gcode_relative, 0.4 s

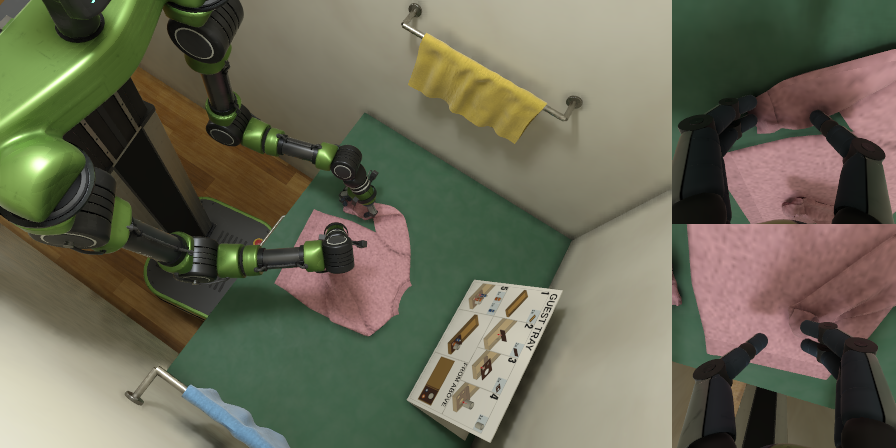R 479 53 883, -1 0 -100, 37 -93 0, 36, tips 0 -27 146, 12 26 147, -12 26 147. L 489 239 819, 0 0 -100, 97 -22 1, 58, tips 0 38 146, 12 -38 147, -12 -38 147. Base. Camera 537 -327 2170, -6 34 -94, 91 40 9

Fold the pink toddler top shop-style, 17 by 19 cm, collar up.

T1 G91 G1 X18.1 Y-17.9 Z17.6 A0.0 B-0.2 C-5.0 S40.4
T1 M100 (thumb) 0.0 -1.9 0.0
T1 M100 (index) 0.0 1.9 0.1
T1 M100 (middle) 0.0 1.7 0.0
T2 G91 G1 X0.3 Y-0.1 Z-0.3 A0.0 B0.0 C0.0 S58.6
T2 M100 (middle) 0.0 0.9 0.0
